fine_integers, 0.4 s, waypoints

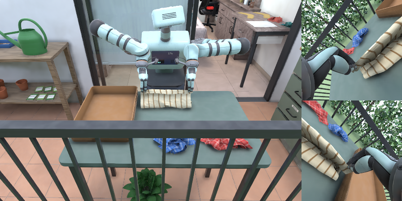R 573 -120 920, 14 0 -99, 99 0 14, 0, tips 11 41 102, 18 45 104, 3 47 105. L 572 113 920, 14 -1 -99, -99 1 -14, 0, tips 12 -37 102, 14 -48 104, 4 -45 103. Base. Camera 1416 -46 1468, -81 -4 -59, -3 100 -2
57312,-11968,92033,21456,21496,1493,0,1087,4062,10181,1779,4491,10450,271,4687,10480,57237,11339,92001,-21451,21578,-1652,0,1234,-3709,10198,1429,-4813,10396,411,-4452,10283,0,0,0

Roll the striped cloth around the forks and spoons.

54124,-11999,89897,21755,21596,1115,0,1657,6244,8842,1642,2735,9525,371,3587,9980,54062,11369,89977,-21616,21701,-1071,0,1702,-6007,8893,1672,-3116,9575,407,-4062,10041,-51,4,1
